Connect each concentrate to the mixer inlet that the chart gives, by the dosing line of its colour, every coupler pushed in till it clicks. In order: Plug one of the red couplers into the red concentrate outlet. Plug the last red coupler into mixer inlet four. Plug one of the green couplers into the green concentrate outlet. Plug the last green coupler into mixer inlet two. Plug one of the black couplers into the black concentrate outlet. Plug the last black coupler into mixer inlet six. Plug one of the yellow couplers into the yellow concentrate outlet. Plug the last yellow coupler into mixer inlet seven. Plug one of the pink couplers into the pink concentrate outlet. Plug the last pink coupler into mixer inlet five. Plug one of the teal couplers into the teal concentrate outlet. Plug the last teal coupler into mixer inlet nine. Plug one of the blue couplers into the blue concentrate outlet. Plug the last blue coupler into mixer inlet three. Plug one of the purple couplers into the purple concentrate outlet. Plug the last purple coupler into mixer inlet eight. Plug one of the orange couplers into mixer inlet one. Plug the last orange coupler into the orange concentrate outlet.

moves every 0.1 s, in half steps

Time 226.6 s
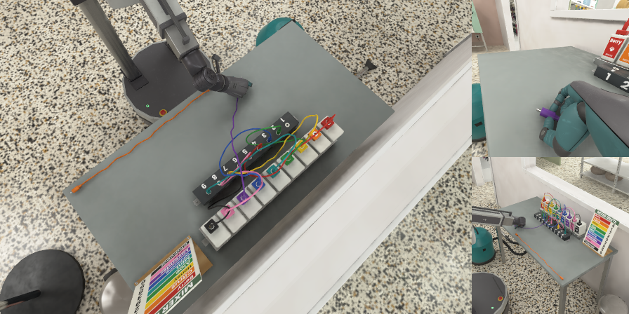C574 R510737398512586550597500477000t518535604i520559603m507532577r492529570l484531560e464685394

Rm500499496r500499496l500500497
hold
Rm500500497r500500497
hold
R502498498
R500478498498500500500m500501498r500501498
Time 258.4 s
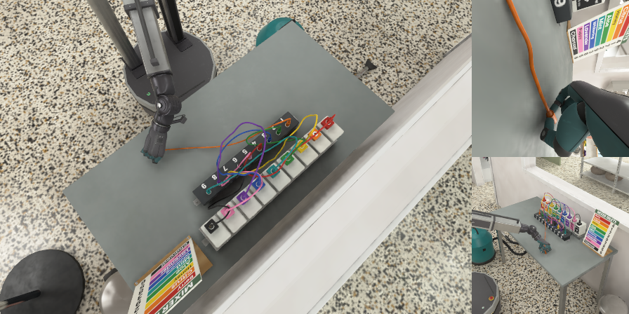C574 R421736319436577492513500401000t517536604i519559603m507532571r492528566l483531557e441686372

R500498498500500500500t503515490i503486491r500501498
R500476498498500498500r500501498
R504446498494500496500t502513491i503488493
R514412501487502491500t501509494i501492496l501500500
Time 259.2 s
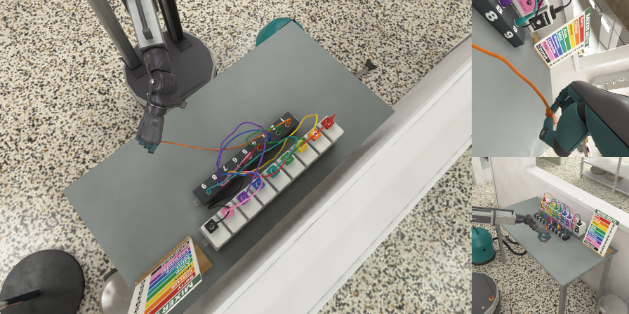C574 R429707320450584479508480402000t518535604i519560605m507533570r492529564l483531556e442663380

R558380508473506464500t501511493i502488493
R573394510475502462500t501513492i502487492
R591410511477500458500t501514490i503486491
R606428510479498456500t501515490i503486491
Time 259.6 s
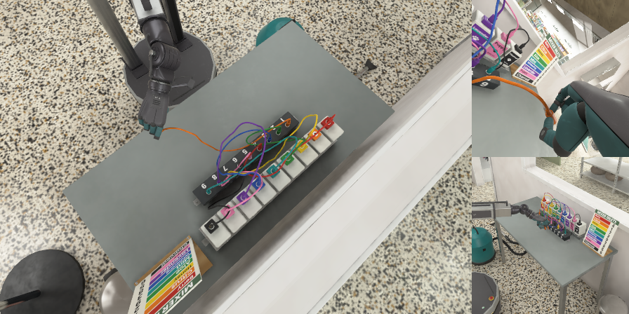C574 R445685321473589464497462407000t518535604i520559604m507533570r492529564l483531557e447647388

R614442510483498457500
R622454511487496455500t502515490
R626464511491496453500
R627472512495496454500
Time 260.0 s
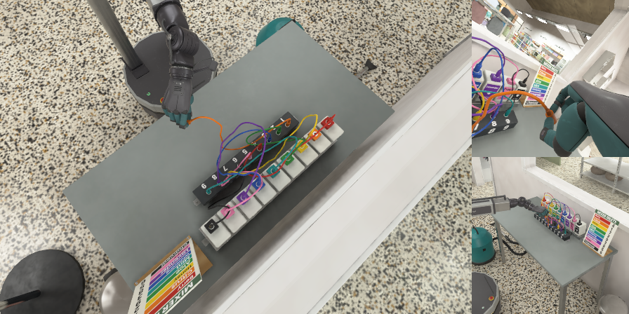C574 R470674323503589455485456411000t518535604i519559604m507533570r492529564l483531557e458641393

R627478512497496454500
R628486510499496454500
R628490510501496454500
R630494510505494456500
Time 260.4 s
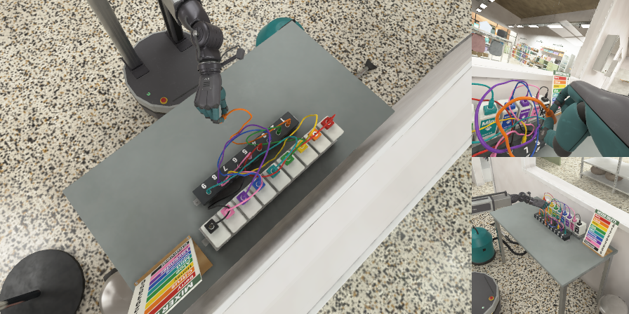C574 R498670325532583454474462412000t518535604i519559604m507533570r492529564l483531557e473640394

R629496512507494458500
R630500510507496460500
R632502510509496461500
R630506508511496465500
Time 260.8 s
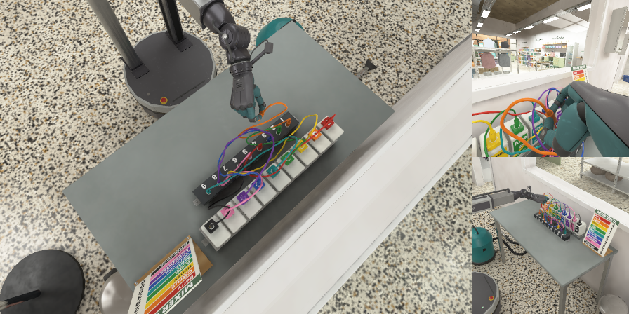C574 R526669328556572460467475409000t518535604i519559604m507533570r492529564l483531557e490641393

R628512508513496467500
R628524506512496471500
R622538503514496475500
R596562497515498481500
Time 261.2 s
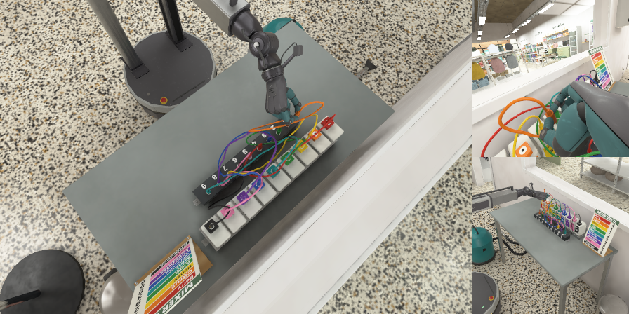C574 R554674329571562467465490407000t518535604i519559604m507533570r492529564l483531557e509646390

R569582495515498487500
R539580493510500495500
R521566494506500498500
R508536495
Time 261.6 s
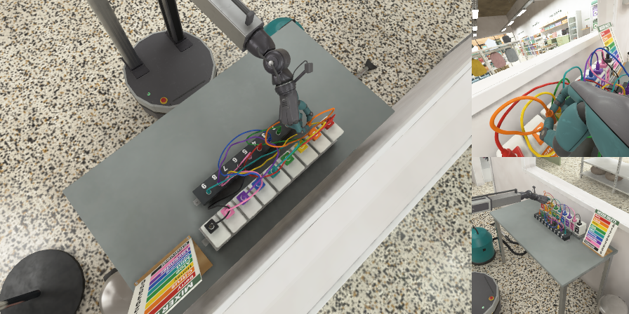C574 R564688329575560472465499406000t518535604i519559604m507533570r492529564l483531557e517658387

Rt502511492i502490495l501500500
Rt501507495i500495498
hold
Ri500494497
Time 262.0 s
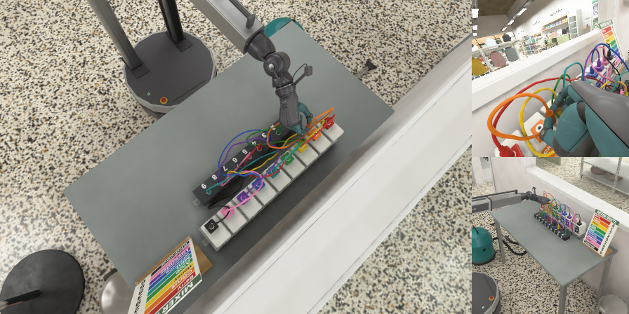C574 R565690328575560472465500406000t519536604i519560605m507533570r492529564l483531556e518659387

hold
R498500498
R496500498
hold
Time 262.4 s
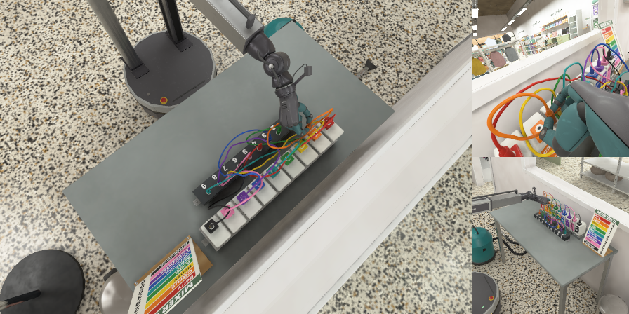C574 R564690328575560472465500406000t519536604i519560605m507533570r492529564l483531556e517659386

hold
hold
R522502496502500500500
R543504491504500498500
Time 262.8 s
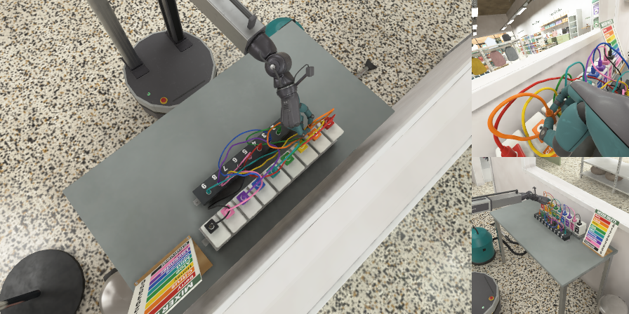C574 R567691328575561473465501406000t518536604i519560605m507533570r492529564l483531556e519659386

R547508489
R537512491
R520508496t500507496i501491494
hold
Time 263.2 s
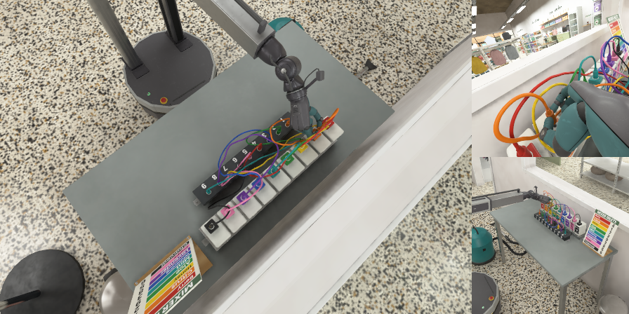C574 R574693326575560473465502406000t518535604i519560604m507533570r492529564l483531556e526661384

hold
hold
hold
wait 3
R500502498
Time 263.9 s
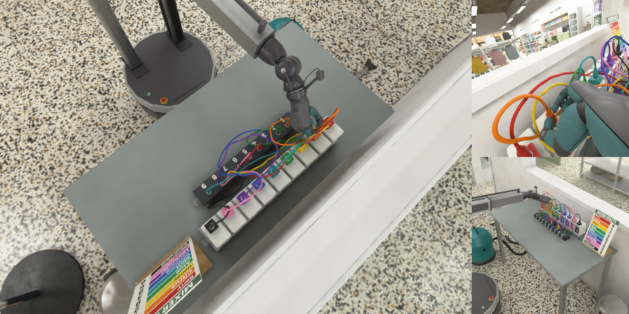C574 R574693326575560473465502406000t518535604i519559604m507533570r492529564l483531556e526661384

R502504496
R502508496
R500510498
R498510500
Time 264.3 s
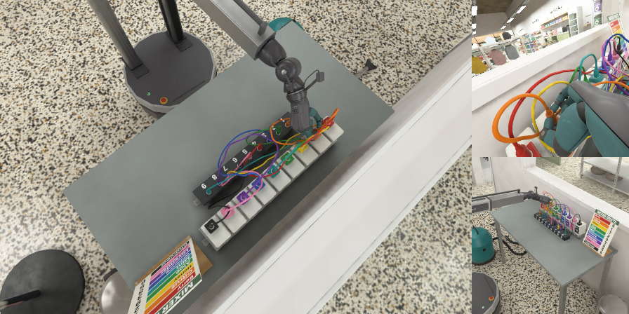C574 R574694326575560473465502406000t518535604i519559604m507533570r492529564l483531556e527662383

R498510500
R498510496
R498512494t500509495i502491495
Rt500511494i502489495
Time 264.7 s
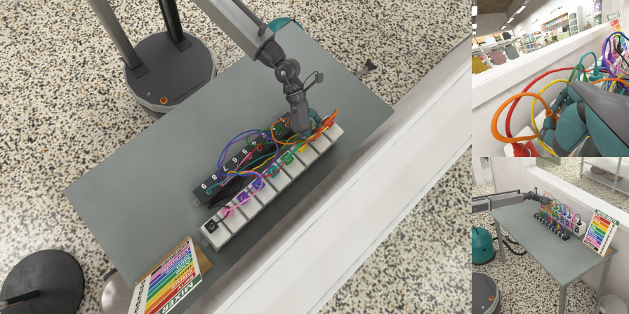C574 R574695326575560473465501406000t519535604i519559603m507533570r492529564l483531556e527663383

Rt499513493i502488494
Rt500514492i503487493
Rt500516490i502486491
Rt500517489i501485490
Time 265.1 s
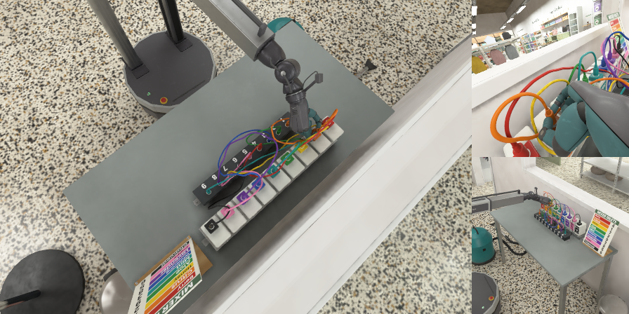C574 R574695326575560473465502406000t519535605i519558603m507533570r492529564l483531556e526664383

hold
R498506496t500519487i503484489
R498512496t501521486i504483488
R498518496t501521485
R498520494t500521485
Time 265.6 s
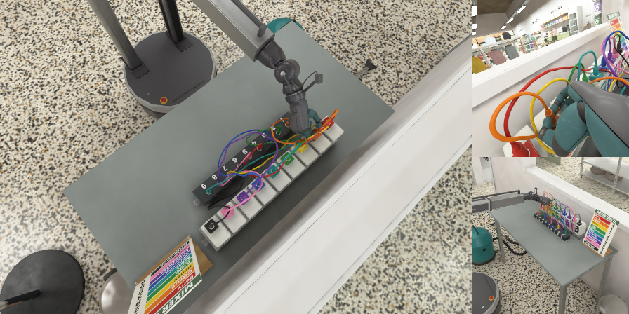C574 R574696326575560473465501406000t520535604i519558603m507533570r492529564l483531556e526664383

R498522494t500521486i504482487
R500524496
R500526496
R502524496
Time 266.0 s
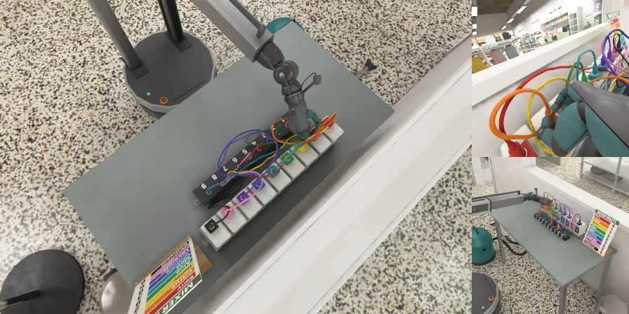C574 R573697326575560473465501406000t522535604i519557602m507533570r492529564l483531556e526666383

hold
hold
R500512498t498521487i504483490l500500501
R498506498t499514493i502489495m500500504r499500503l500500505
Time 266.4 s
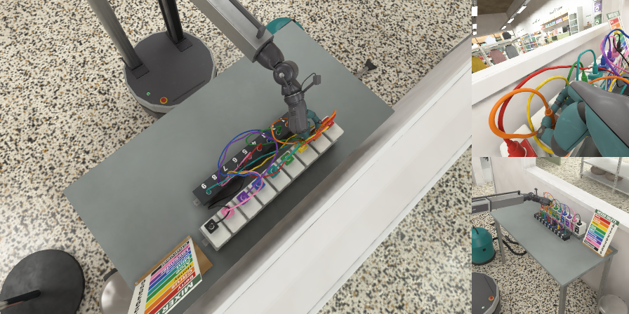C574 R573697326575560473465501406000t522535605i519557602m507533570r492529564l483531556e526666383

R498504498t498503498i500501501m500500509r499501507l501499508
R498504498t497495500i499509503m500503511r499502513l500500510
Rt496493500i498510503m500502508l499502510
R498500498t495499499i499504502m500501505l499502507
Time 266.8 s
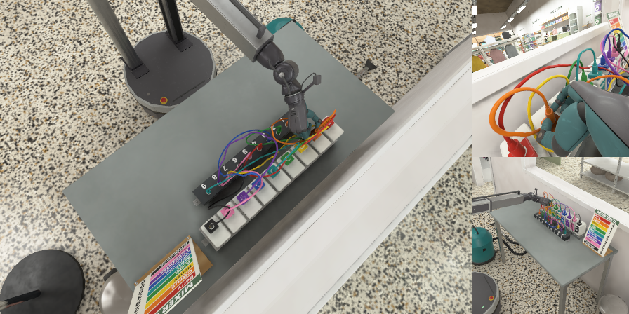C574 R573698326575561473465501406004t519530605i518564605m507534580r491531577l482531567e526665383

R486486499t497499499i499504501m500501504
R472470504t498497499i498507501m500502505l500501502
R457444511500502498500t500492501i498512501m500501503
R445424516t500493502i498512500m500501503
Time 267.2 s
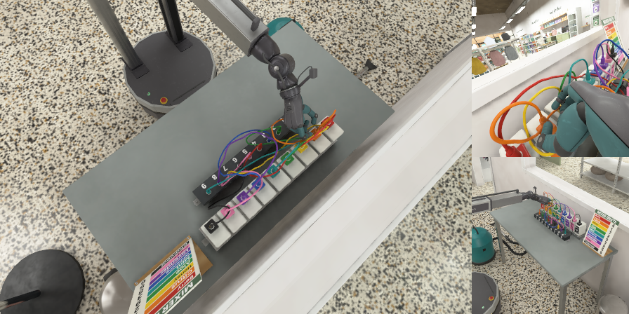C574 R567690328575560473465501406013t517526604i517572606m507536585r491531578l482532570e521660385

R441404518t500496500i499505499
R441390518502500500500i500499499
R436386519i501496500
R430392523502498502500
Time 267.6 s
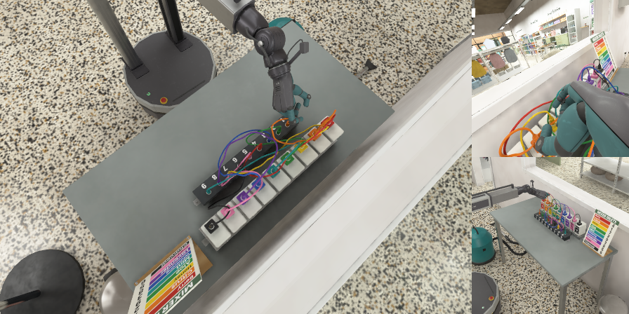C574 R556670332575560473464502407017t517523604i517574605m507536586r491531578l482532570e509641390

R424406524i500498500
R424424524
R434444521
R451462514498500498500
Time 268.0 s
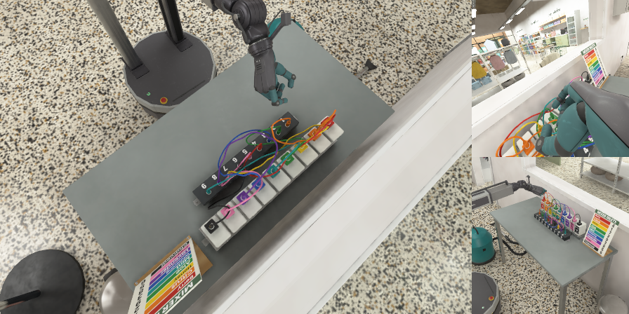C574 R540653338575561474465502406016t517523604i517572605m507536586r491531578l482532570e495627396

R473482506
hold
R500500498
R500500498
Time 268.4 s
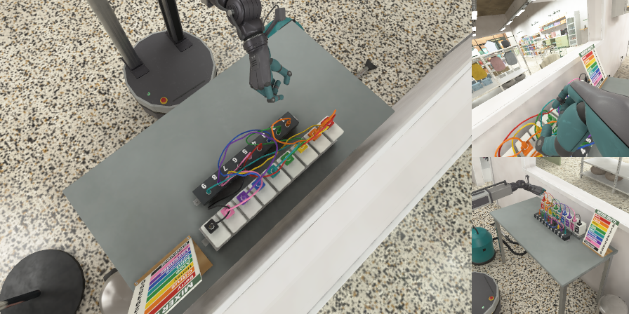C574 R538651338575560473465502406016t517523604i517572605m507536586r491531578l482532570e492625397

hold
hold
hold
hold
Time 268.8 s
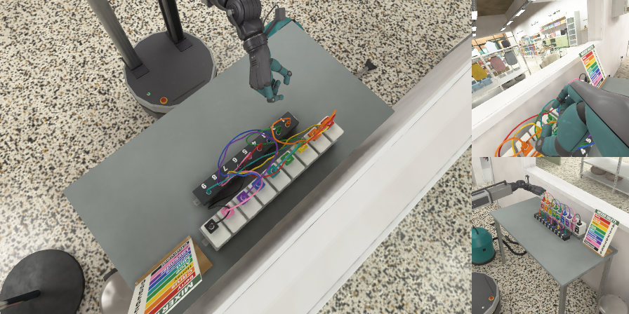C574 R538651338575560473465502406016t517523604i517572605m507536586r491531578l482532570e492625397

hold
hold
hold
hold
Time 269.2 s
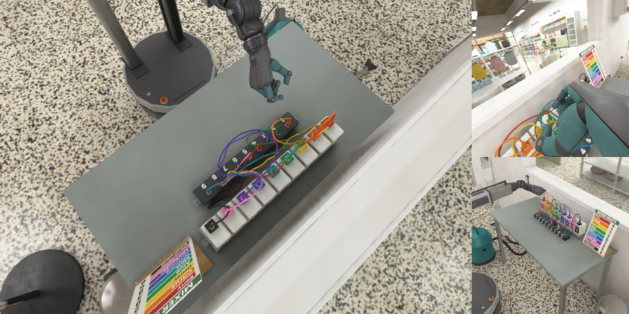C574 R538651338575560473465502406016t517523604i517572605m507536586r491531578l482532570e492625397

done
